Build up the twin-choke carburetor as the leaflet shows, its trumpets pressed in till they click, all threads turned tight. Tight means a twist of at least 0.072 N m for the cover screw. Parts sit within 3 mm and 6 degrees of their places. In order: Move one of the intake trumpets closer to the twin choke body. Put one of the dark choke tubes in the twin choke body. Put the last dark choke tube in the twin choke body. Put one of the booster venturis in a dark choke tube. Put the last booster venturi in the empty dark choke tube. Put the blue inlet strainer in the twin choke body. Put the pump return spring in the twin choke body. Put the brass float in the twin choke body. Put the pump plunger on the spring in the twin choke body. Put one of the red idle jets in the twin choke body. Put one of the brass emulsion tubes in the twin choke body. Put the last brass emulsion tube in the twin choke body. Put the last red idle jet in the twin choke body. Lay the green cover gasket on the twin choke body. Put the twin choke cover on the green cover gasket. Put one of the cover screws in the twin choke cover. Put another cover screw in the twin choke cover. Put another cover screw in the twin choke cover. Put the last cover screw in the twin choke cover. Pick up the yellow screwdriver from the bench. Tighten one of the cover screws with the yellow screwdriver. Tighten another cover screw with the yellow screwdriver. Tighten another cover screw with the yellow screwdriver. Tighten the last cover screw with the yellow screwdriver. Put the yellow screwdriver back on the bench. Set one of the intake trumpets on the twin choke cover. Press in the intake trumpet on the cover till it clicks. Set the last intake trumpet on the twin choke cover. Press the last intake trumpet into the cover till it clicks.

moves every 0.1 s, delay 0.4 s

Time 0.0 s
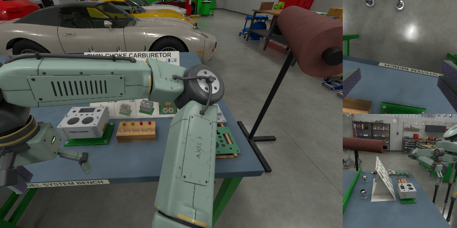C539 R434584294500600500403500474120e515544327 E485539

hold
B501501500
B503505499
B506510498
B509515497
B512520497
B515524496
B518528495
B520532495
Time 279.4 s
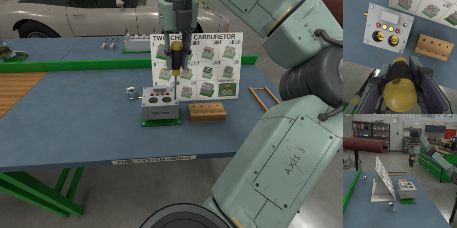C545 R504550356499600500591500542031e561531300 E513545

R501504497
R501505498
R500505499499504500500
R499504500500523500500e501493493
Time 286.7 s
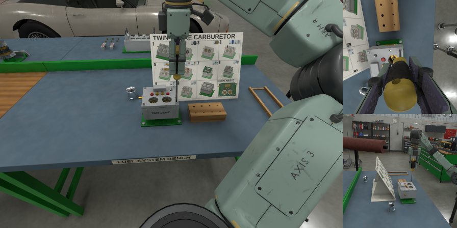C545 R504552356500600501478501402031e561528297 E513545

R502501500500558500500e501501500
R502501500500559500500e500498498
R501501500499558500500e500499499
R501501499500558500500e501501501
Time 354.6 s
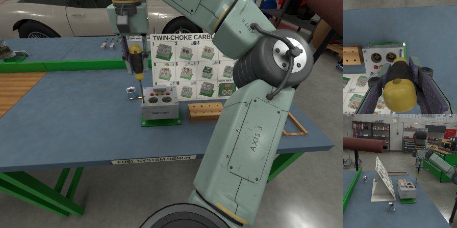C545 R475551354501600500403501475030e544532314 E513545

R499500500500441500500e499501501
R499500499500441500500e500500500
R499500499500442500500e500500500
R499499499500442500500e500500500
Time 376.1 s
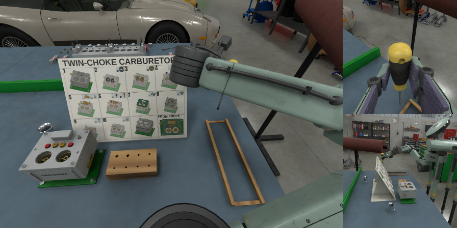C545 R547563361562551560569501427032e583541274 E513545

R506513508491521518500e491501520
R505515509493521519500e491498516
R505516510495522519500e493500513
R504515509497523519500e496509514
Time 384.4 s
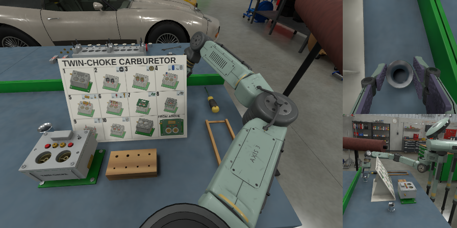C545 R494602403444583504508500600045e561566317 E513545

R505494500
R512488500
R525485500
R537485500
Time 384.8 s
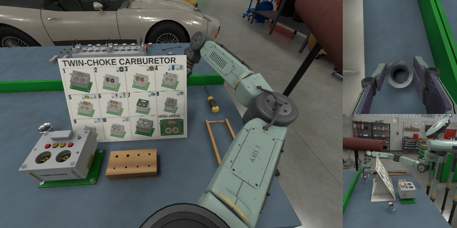C545 R494602403444583504508500600045e561566317 E513545

R547488499e509494491
R552489497e510494489
R550489488e516495483
R544488476e523496475
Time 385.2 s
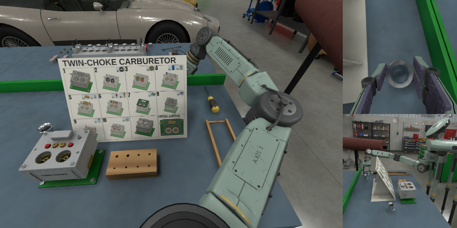C545 R502598403444583505508500600045e562565316 E513545

R532488463e530496464
R519488454e531497459
R512489448e530497455
R508489447e526498455
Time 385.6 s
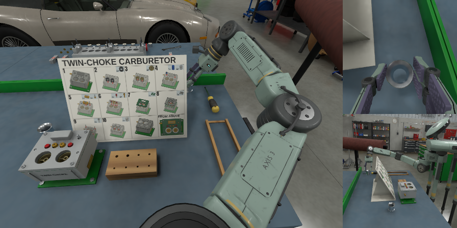C545 R523593399444583505508500600045e567563311 E513545

R507489446499495501500e521499459
R507489446499491501500e516499464
R506489446499489500500
R503489445499488500500
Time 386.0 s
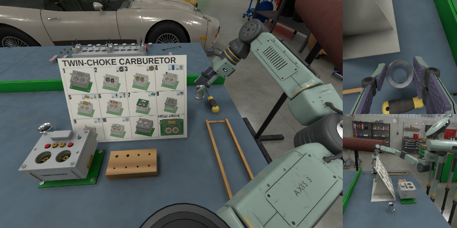C545 R531588380444583505508499600045e580561293 E513545

R495488447499488500500
R485488449499487501500e506499475
R472488457499487500500
R461488464499488500500
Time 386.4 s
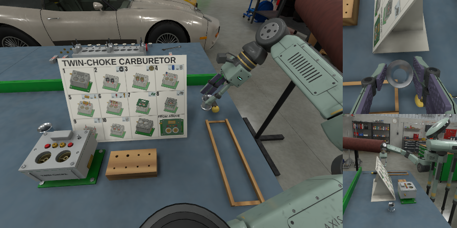C545 R534582354444583498494499600045e589561272 E513545

R454488471499488500500
R451489474499488501500
R450489475499488501500e493489518
R450489476499488501500e491485520
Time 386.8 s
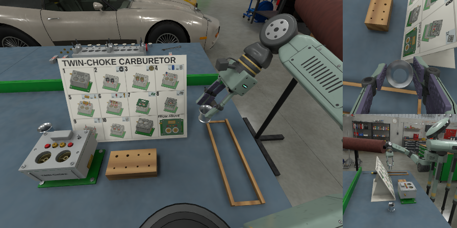C545 R524577335446583488477499597045e591560266 E513545

R450488475500488501500
R450489475500488501500
R450490477499489501500
R450490478499489500500e481496541
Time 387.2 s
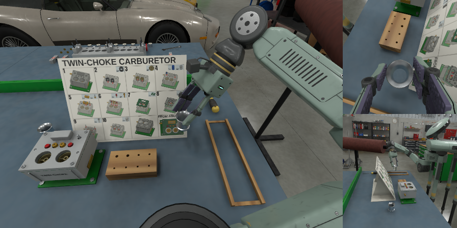C545 R504573324449583478460500592045e588555272 E513545

R449492480500489501500e476501547
R448494482500488501500e470505553
R446496485500488501500e463502554
R446499489500489501500e456505554
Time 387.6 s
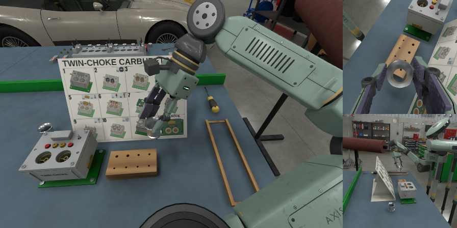C545 R483568313453583469445500584045e581550286 E513545

R446501491500489501500e452501548
R445501491499489501500e448496542
R448501492500490500500e445502539
R451502493500490501500e446505533
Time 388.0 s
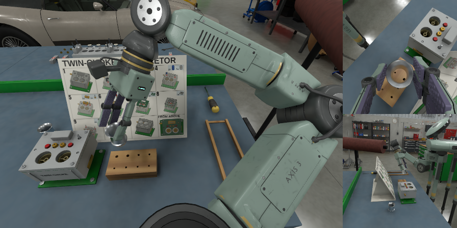C545 R463567307459583462433500574045e570551303 E513545

R457504494500492501500e455499522
R466506495501495501500e466498514
R478508497501498501500e481499507
R488509499e492501503
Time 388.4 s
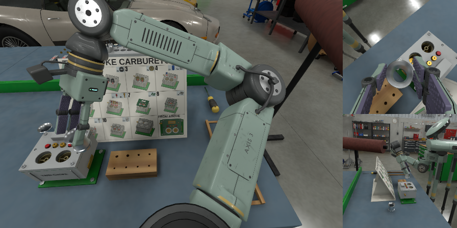C545 R440567303466583456422501562045e548551322 E513545

hold
hold
R500500500
hold
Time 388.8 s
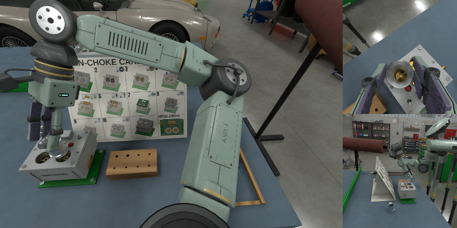C545 R427570301468583453417500556045e532550329 E513545

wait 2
R501500500
R502501500
R501503500
R500505500
R500506500
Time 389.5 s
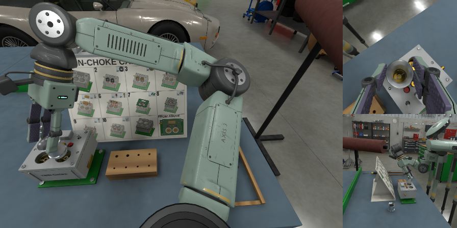C545 R427571301468582454417500556045e532551329 E513545

R500507500
R500507500
R500506500
R500506500
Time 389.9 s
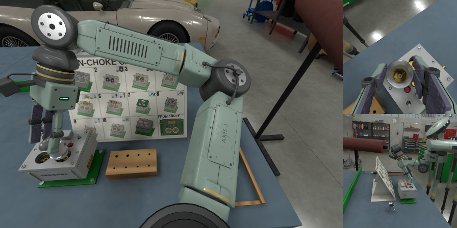C545 R427572301468582453417500556045e532552329 E513545

R500506500
hold
hold
R500501500500500500511
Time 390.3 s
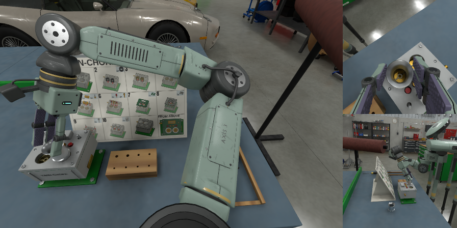C545 R427575301468582454417500556045e533553330 E513545

hold
hold
hold
R500499500
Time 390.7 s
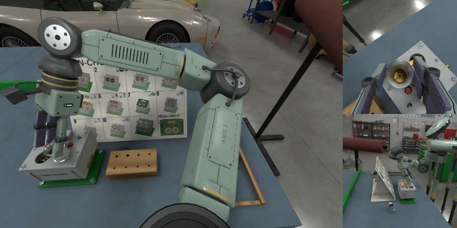C545 R427576301468582453418500557046e533554330 E513545

R500493500
R500488500
R500487500501500499500
R500489500504500497500
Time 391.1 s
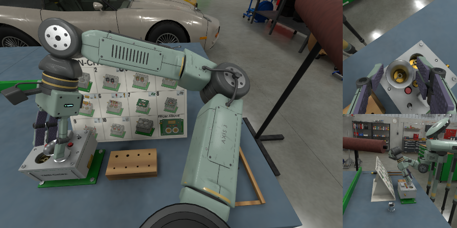C545 R427576301468582453418500557056e533554330 E513545

R500491500511500492500e483481499
R500494499518500488500e472480501
R499500499521500486500e468477499
R499505499521500485500
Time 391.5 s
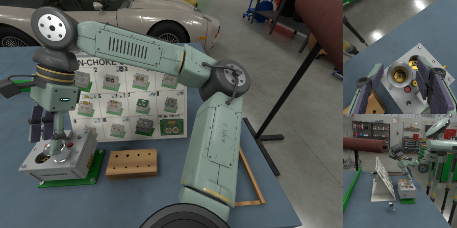C545 R427572301469583454418500557056e532552329 E513545

R499507500521500485500e470468490
R500506500520500486500e469480494
R501503501512500492500e479492498
R500501501504500497500
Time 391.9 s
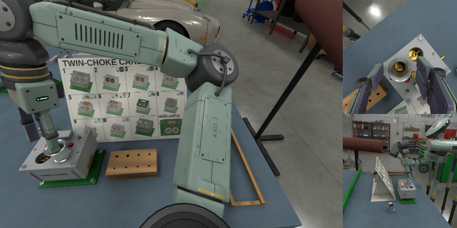C545 R427571301487597481417500556056e519539328 E513545

hold
hold
hold
hold
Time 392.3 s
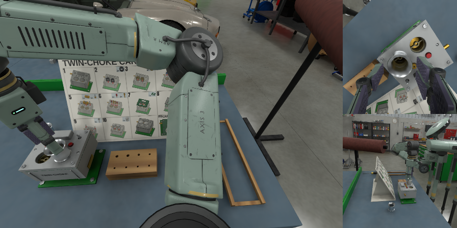C545 R427572301500600500418500557056e511534326 E513545

R500501499
hold
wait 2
R500501500500500500497
R500503500500500500474
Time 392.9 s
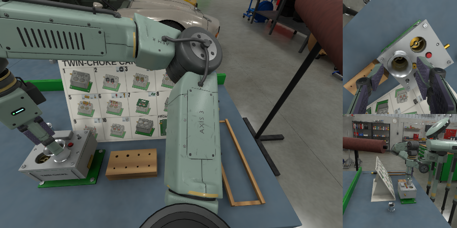C545 R427573301500600500418500557056e511534326 E513545

hold
hold
hold
hold
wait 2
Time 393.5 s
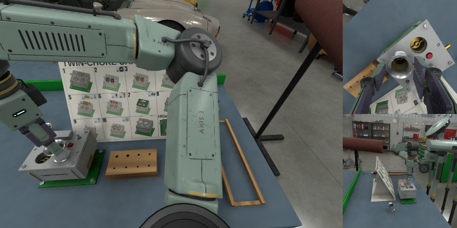C545 R427573301500600500418500557040e511534326 E513545

R500502500
R500504500
R500505500
R500505500
R500507500
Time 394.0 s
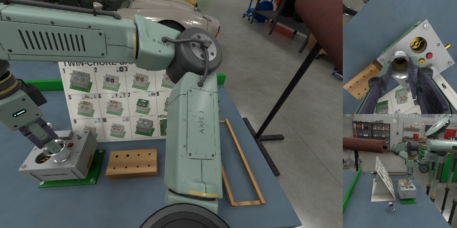C545 R427574301500600500418500557030e511534326 E513545

R500510500
R500512500
R500513500
R500515500
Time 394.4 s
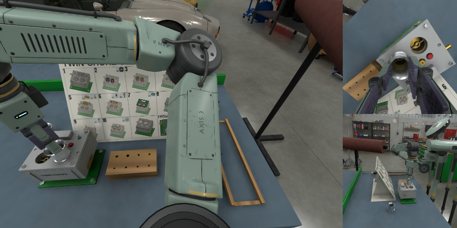C545 R427574301500600500418500557030e511535327 E513545

R500516500
hold
hold
R500513500
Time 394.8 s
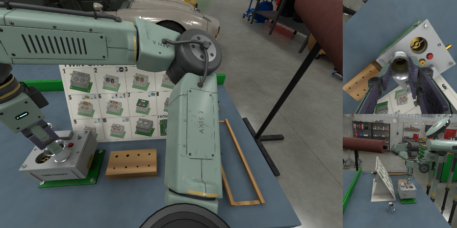C545 R427575301500600500418500557031e510535327 E513545

R500509500
R500505500
R500501500
R500499500
R500497500500500500524
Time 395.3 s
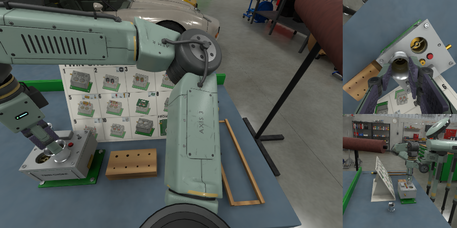C545 R427575301500600500418500557031e510535327 E513545

R500497500
hold
hold
hold
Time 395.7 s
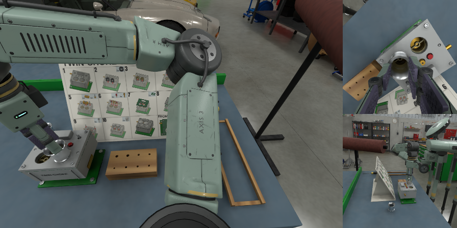C545 R427574301500600500418500557030e511535326 E513545

hold
R500501500
R500504500
R500508500
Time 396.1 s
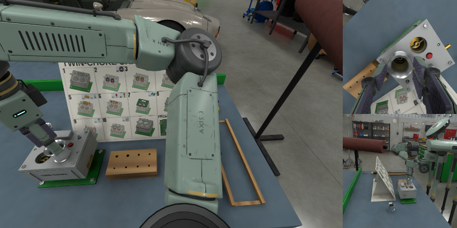C545 R427574301500600500418500557054e511534326 E513545

R500508500
R500506500
R500504500
hold
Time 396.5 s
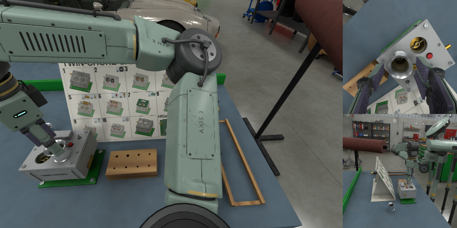C545 R427575301500600500418500557054e511535327 E513545

hold
R500500500500500500485
hold
hold
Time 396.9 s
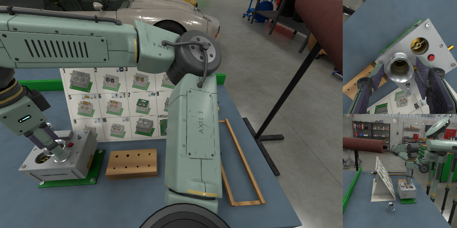C545 R427577301500600500418500557054e511536327 E513545

hold
hold
hold
hold
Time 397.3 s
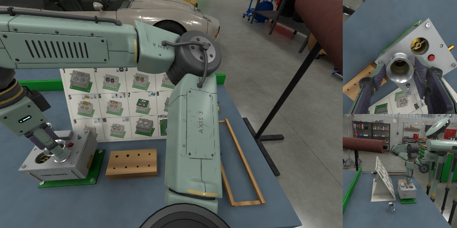C545 R427577301500600500418500557046e511536327 E513545

R500500500500500500490
hold
R500499500
R500498500
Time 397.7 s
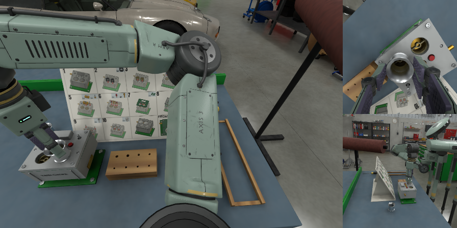C545 R427577301500600500418500557045e511536327 E513545

hold
hold
R500498500500500500510
hold
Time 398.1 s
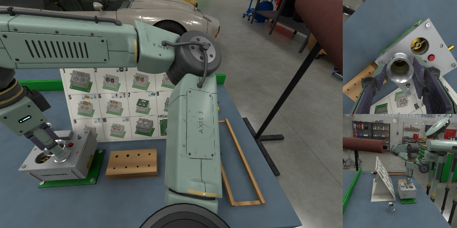C545 R427577301500600500418500557045e511536327 E513545

hold
hold
hold
hold
R499496501500499500503
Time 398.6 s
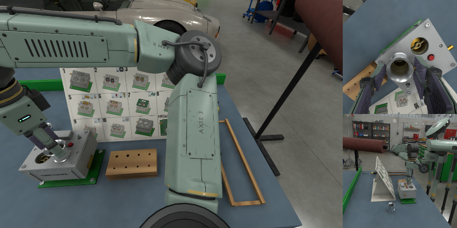C545 R427576301500600500418500557055e511536327 E513545

R497488503500497500500
R490485509500492500500
R479488517500486500500
R468496527500480500500
R462504532500476500500
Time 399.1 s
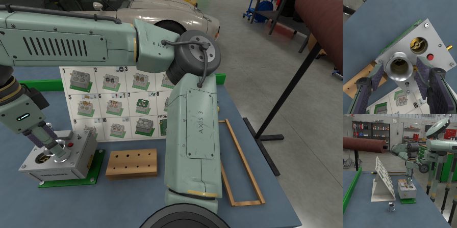C545 R426574302500600500416500555058e510535327 E513545

R459510534500474500500
R459514535501473501500e463517503
R458517536501473501500e464515500
R459519535501473501500e464515498
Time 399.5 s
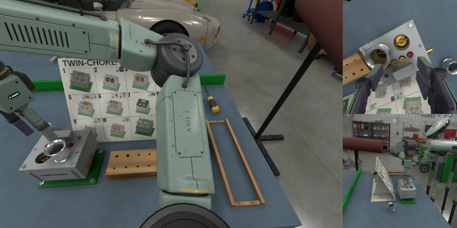C545 R416571310500600499406500535058e502537328 E513545

R461523533501473501500e465517497
R465529530501474501500e469518497
R471533525501476501500
R481533517501480501500
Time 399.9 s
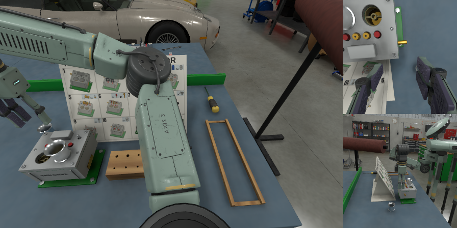C545 R396578326500600499400500491058e481546329 E513545

R488530510501484501500
R494522505501490501500
R497513503501495501500
R499506501
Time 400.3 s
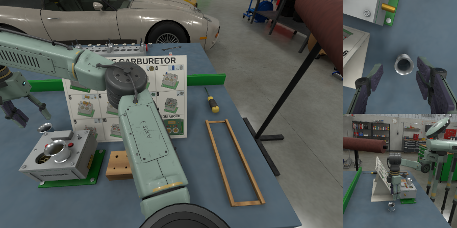C545 R384591337501600499410500457058e470555328 E513545

hold
R500500500
hold
hold
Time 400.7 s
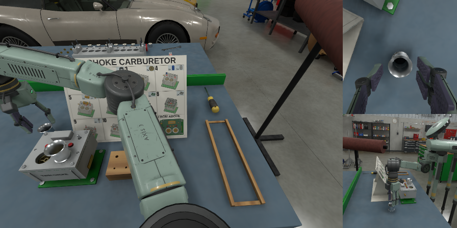C545 R382598338500600500414500449058e470558328 E513545

R499503501
R498507502
R499511501
R500512500
R500510500
R500507501e501499500
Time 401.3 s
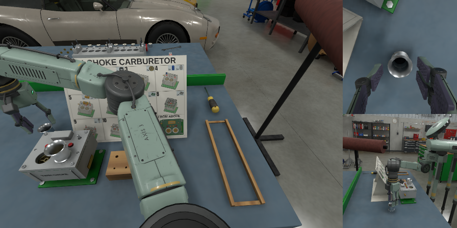C545 R382599338500600500414500449058e470559329 E513545

Re500498500
R500500500
hold
R500501500500500500481
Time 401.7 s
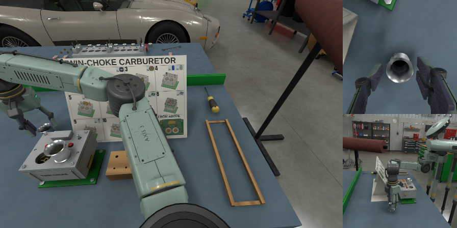C545 R382603339500600500414500449058e470561329 E513545

hold
R500500500
hold
hold
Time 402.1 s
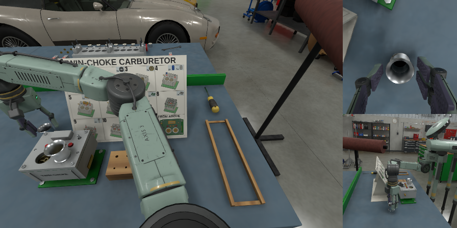C545 R382604339500600500414500449058e470561329 E513545

hold
hold
hold
R500500500500500500490
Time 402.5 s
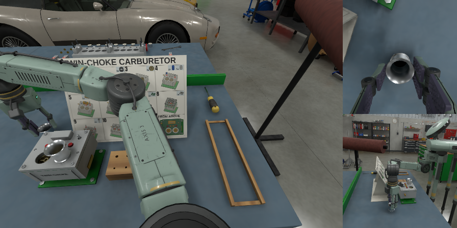C545 R382604339500600500414500449045e470561329 E513545

hold
hold
hold
hold
R500493500
